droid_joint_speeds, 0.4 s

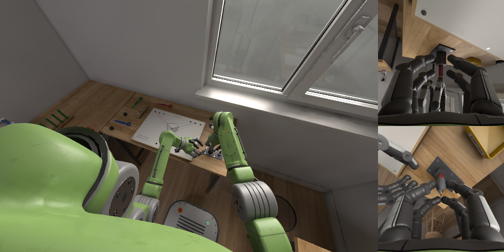R joints -28 -8 81 22 141 116 -146, 486 15 110, 0 0 -100, 71 -71 0, 15, tips 19 -15 146, 18 16 147, -18 7 143, -18 -7 143. L joints 9 -20 23 99 72 -100 -126, 459 93 75, 36 -61 -71, 86 51 0, 24, tips 18 20 146, 18 -20 146, -18 -20 146, -18 20 146. Torso joints 768. Base. Camera 101 27 806, 55 21 -81, 36 -93 0

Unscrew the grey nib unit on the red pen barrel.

[-0.06, 0.03, -0.17, 0.24, -0.08, 0.14, 1.36, 0.82, 0.000, -0.012, 0.000, 0.000, 0.011, 0.001, 0.000, 0.013, 0.003, 0.000, -0.013, 0.003, 0.00, 0.00, 0.00, 0.00, 0.00, 0.00, 0.00, 0.81, 0.000, 0.000, 0.000, 0.000, 0.000, 0.000, 0.000, 0.000, 0.000, 0.000, 0.000, 0.000, 0.000, 0.000, 0.000, 0.000]
